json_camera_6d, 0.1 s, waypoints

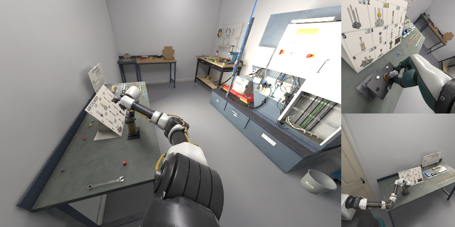R -273 -1 815, -2 81 58, -47 -52 71, 0, tips 11 35 125, 24 52 125, 7 45 70, -10 42 62, -21 40 56. Base. Head -74 35. Camera 1510, 1 -82 -58
{"arm": {"position": [-0.273, -0.001, 0.815], "rotation": [-0.882, 0.256, -0.396, -0.471, -0.520, 0.712], "gripper": 0.000, "thumb": [0.011, 0.035, 0.125], "index": [0.024, 0.052, 0.125], "middle": [0.007, 0.045, 0.070], "ring": [-0.010, 0.042, 0.062], "little": [-0.021, 0.040, 0.056]}, "base": [0.000, 0.000, 0.000], "head": [-1.300, 0.608]}

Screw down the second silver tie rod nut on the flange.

{"arm": {"position": [-0.273, -0.001, 0.816], "rotation": [-0.882, 0.256, -0.396, -0.471, -0.520, 0.713], "gripper": 0.000, "thumb": [0.018, 0.046, 0.121], "index": [0.020, 0.044, 0.121], "middle": [0.007, 0.045, 0.069], "ring": [-0.010, 0.042, 0.062], "little": [-0.021, 0.041, 0.056]}, "base": [0.000, 0.000, 0.000], "head": [-1.282, 0.614]}
